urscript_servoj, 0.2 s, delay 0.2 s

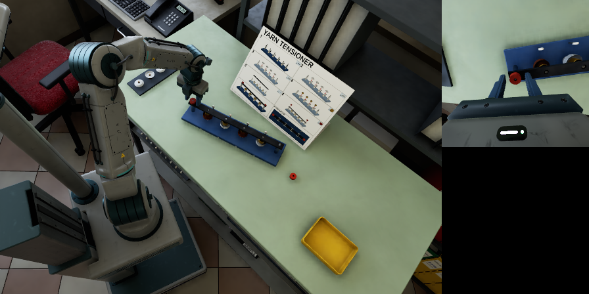R joints -81 35 -48 108 32 52 165, 398 340 95, 0 0 -100, 55 -84 0, 42. Torso joints 511. Base. Camera 145 -299 1040, 25 38 -89, 90 -42 7
servoj([-1.4191, 0.6062, -0.8317, 1.8810, 0.5589, 0.9082, 2.8804])
rq_move(158)
set_torso([0.511])
set_base([0.000, 0.000, 0.0000])

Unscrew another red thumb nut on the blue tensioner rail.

servoj([-1.4187, 0.6053, -0.8306, 1.8831, 0.5621, 0.9034, 2.8825])
rq_move(212)
set_base([0.000, 0.000, 0.0004])
